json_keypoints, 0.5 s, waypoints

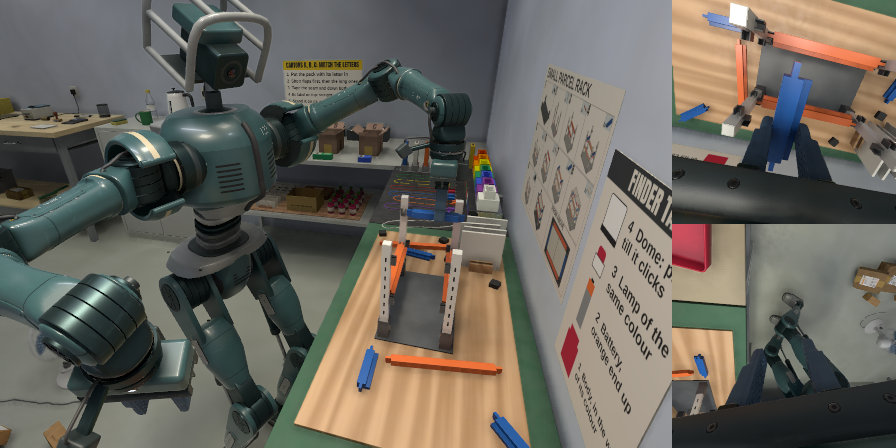R 423 -442 238, -27 23 -94, -74 -67 5, 41. L 546 136 305, 2 -4 -100, -32 95 -4, 26. Base. Camera 799 -570 645, -54 72 -45, 81 59 -3
{"right": {"points": [454.7, -469.5, 350.1, 445.3, -421.4, 236.4, 400.0, -462.1, 239.3]}, "left": {"points": [543.7, 140.8, 424.9, 538.3, 157.8, 304.0, 552.8, 114.5, 305.9]}, "base": [0.0, 0.0, 0.000]}

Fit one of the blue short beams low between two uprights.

{"right": {"points": [454.6, -469.2, 350.4, 445.2, -421.2, 236.7, 400.0, -461.8, 239.5]}, "left": {"points": [536.9, 104.9, 282.7, 534.7, 109.9, 162.4, 543.0, 90.5, 163.3]}}
